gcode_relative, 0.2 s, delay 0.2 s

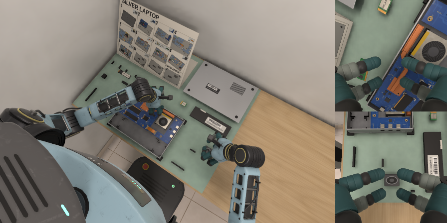R 366 -158 116, 0 50 -86, 100 0 0, 16, tips 19 -16 109, 19 16 109, -19 16 109, -19 -16 109. L 435 132 63, 25 -8 -96, -87 -47 -19, 27, tips 19 22 109, 19 -22 110, -19 -21 109, -19 22 109. Base. Camera 191 -127 916, 25 22 -94, 55 -83 -5

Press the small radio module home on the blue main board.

T1 G91 G1 X0.0 Y-0.3 Z-0.1 A0.0 B0.0 C0.0 S15.6
T2 G91 G1 X22.7 Y-19.4 Z0.4 A-4.6 B-1.8 C13.4 S26.6
